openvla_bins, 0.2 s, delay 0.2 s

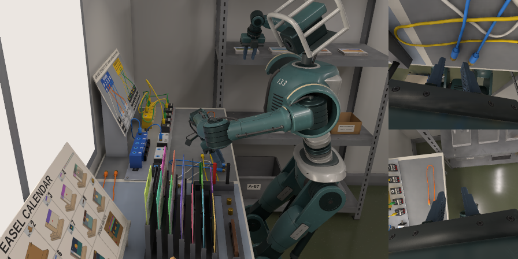R 273 -364 1920, -9 71 70, 99 -2 15, 32. L 107 135 1565, 43 87 24, 28 -38 88, 32. Base. Camera 807, 2 -91 -41

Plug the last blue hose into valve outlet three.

128 128 128 128 128 128 74 128 133 130 128 128 128 74 128 128 128
